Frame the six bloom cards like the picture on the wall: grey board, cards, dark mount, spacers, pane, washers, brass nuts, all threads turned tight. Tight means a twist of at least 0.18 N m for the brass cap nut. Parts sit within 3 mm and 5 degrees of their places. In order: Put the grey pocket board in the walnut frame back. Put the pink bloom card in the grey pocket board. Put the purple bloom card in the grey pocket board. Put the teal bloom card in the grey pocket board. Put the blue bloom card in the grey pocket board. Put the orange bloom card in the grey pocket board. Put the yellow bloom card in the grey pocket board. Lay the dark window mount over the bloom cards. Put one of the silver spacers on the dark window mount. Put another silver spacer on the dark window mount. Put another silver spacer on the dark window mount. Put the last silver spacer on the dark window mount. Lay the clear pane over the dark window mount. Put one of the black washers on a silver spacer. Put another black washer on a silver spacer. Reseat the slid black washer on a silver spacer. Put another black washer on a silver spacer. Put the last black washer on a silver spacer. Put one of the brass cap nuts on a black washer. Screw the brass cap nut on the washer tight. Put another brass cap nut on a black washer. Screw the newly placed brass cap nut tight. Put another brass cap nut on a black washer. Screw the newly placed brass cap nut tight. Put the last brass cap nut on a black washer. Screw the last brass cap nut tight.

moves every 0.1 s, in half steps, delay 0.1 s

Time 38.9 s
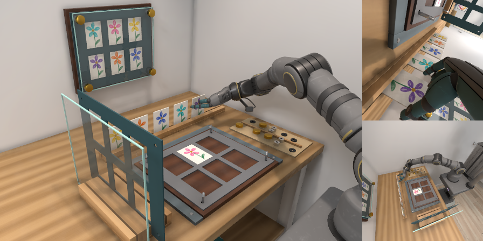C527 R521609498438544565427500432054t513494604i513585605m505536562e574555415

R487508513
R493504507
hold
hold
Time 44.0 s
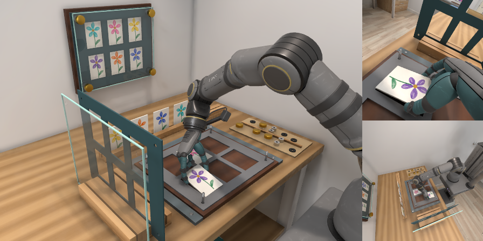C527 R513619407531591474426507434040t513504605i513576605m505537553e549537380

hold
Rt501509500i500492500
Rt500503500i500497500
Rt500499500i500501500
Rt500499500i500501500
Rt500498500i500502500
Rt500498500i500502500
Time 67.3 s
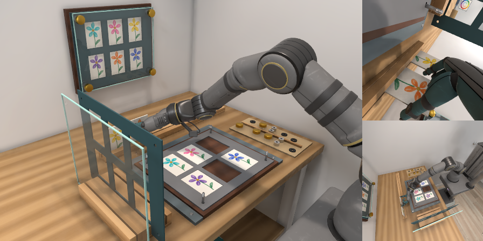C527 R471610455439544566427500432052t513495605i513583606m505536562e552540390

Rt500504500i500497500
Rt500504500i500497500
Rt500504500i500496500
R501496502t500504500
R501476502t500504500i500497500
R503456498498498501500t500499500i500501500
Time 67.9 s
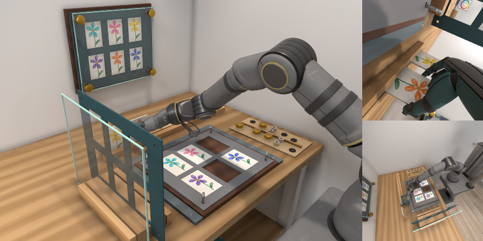C527 R471610455439544566427500432042t513502605i513577606m505536562e552540390

R519448486490496499500t500503500i500496500m500500499e516466481
R539452471478492495500t500508500i500491500m500500497
R565468453465488489500t500511500i500489500
R583484440455484481500m500500497
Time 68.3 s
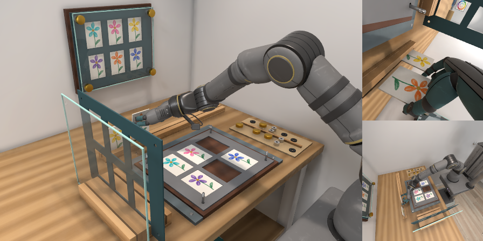C527 R474603452438549561429496430040t513503605i513575605m505537560e556534387

R595498432450484472500t500512500i500489500m500500497
R599506432447484467500
R599510436446488463500i501489500m500500497
R599512439449490459500
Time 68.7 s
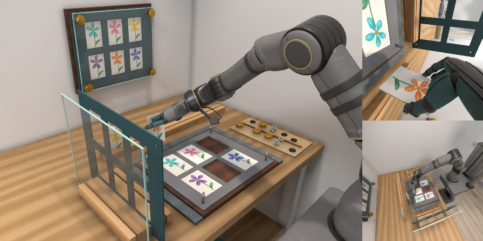C527 R489603441442571540434487426040t513503605i512575605m505537557e562527384

R595514444449492456500
R592514448450492453500m500500498
R588516453452494452500
R586516456454494448500
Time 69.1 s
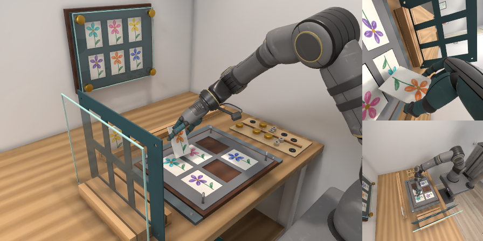C527 R503605432457589518433483427040t512503605i513575605m505537555e564525383

R581518460456496447500m500501498
R577520464459496445500
R573524469461498444500
R566526473465498447500
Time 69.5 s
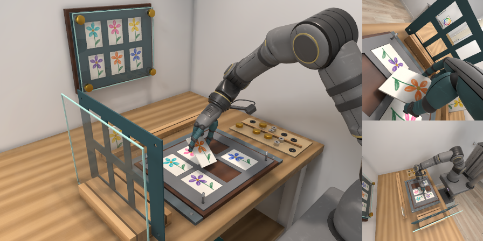C527 R519609423488599492430486430040t512503605i513575605m505538553e562527385

R551534480472500458500
R534538486482498471500
R517530494489500483500
hold
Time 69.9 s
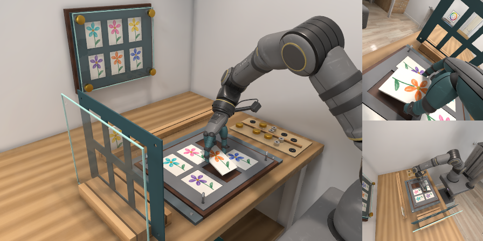C527 R527614420510597477428492431040t512503605i513575605m505538552e559531387

R503506501
hold
hold
hold
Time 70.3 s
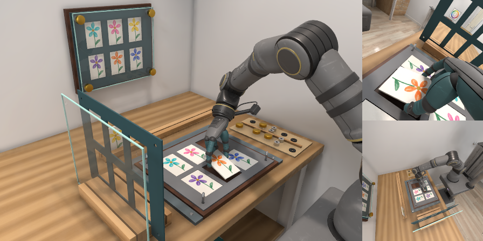C527 R528616420513596476427492432040t512503605i513575605m505538552e559532388

R500504500495500496500
R501508502490500492500
R499512503489500490500
R501512502489500490500
R504510502
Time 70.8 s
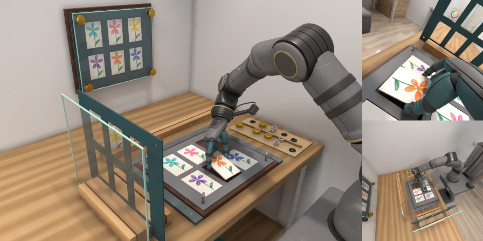C527 R528617420516594472427492432040t512503605i513575605m505538552e557535390

R506508501
R507506500
R506506499t502512500i500489500
hold
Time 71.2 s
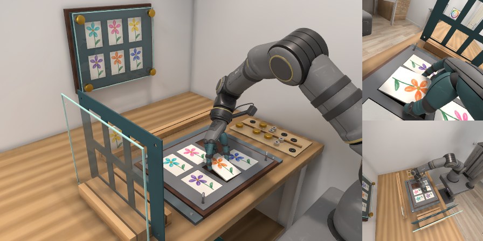C527 R529618420518593470427492432040t512503605i513575605m505538552e556536390

hold
hold
hold
hold
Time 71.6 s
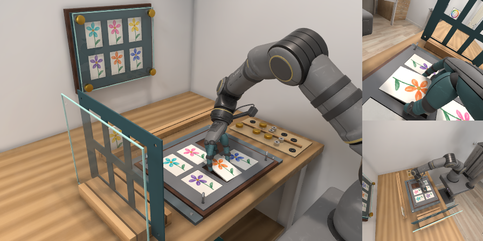C527 R529619419518593470427492432040t513504605i512575605m505538552e556536390

hold
hold
R502500499
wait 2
Rt501509500i501492500
Rt500503500i500497500
Rt500499500i500501500
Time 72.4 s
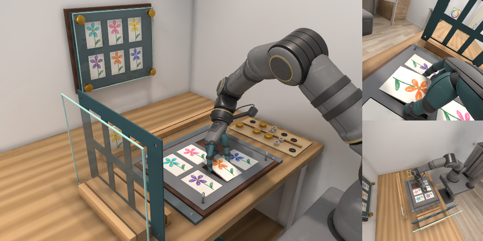C527 R529619419518593470427492432040t512504605i512575605m505538552e556536390

Rt501498500i500501500
Rt501498500i500501500
Rt501498500i500502500
Rt500495500i500505500m500500502
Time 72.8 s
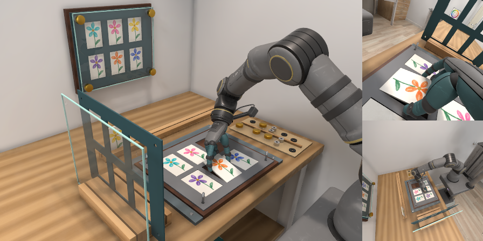C527 R529619419519593470427492432043t513501604i512577605m505538552e556536390

Rt500496500m500499505
Rm500498506
Rt500499500m500499506
R498484501501498502500t500497500i500502500m500500505
